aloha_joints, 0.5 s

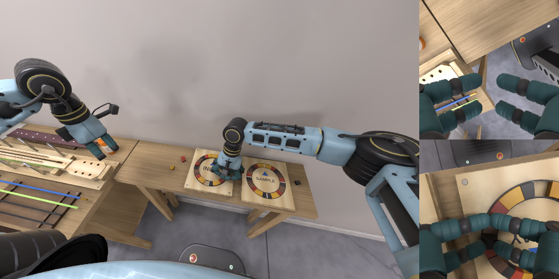R joints 86 18 -101 92 98 -79 -8, 398 -4 29, -21 4 -98, 16 99 0, 0, tips 19 -6 109, 19 8 109, -19 12 109, -19 -12 109. L joints 106 95 -88 129 -80 105 -84, 330 369 201, 0 0 -100, -49 -87 0, 13, tips 19 15 109, 19 -15 109, -19 -15 109, -19 15 109. Torso joints 729. Base. Camera 131 16 547, 65 11 -75, 17 -98 0
[1.848, 1.662, -1.528, 2.249, -1.390, 1.837, -1.468, 0.12, 0.019, 0.015, 0.109, 0.019, -0.015, 0.109, -0.019, -0.015, 0.109, -0.019, 0.015, 0.109, 1.500, 0.309, -1.765, 1.607, 1.707, -1.378, -0.141, 0.00, 0.019, -0.006, 0.109, 0.019, 0.008, 0.109, -0.019, 0.012, 0.109, -0.019, -0.012, 0.109, 0.729, 0.000, 0.000, 0.000]

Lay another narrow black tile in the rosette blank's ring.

[1.848, 1.662, -1.528, 2.249, -1.390, 1.837, -1.468, 0.12, 0.019, 0.014, 0.109, 0.019, -0.014, 0.109, -0.019, -0.015, 0.109, -0.019, 0.014, 0.109, 1.484, 0.301, -1.774, 1.595, 1.693, -1.365, -0.144, 0.00, 0.019, -0.004, 0.108, 0.019, 0.006, 0.108, -0.019, 0.010, 0.108, -0.019, -0.010, 0.108, 0.729, 0.000, 0.000, 0.000]
